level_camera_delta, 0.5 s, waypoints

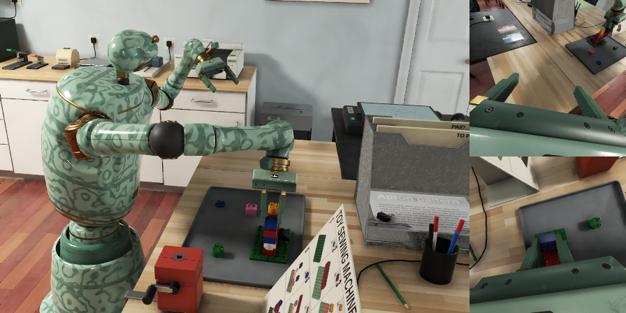R 106 608 1031, -8 87 -48, -98 1 18, 30. L -30 457 1785, 61 56 -57, -73 11 -67, 110. Base. Camera 720, 1 39 92, 100 -2 0

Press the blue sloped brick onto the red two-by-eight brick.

R501507500500500500470 L501501500500500500500 B500500500
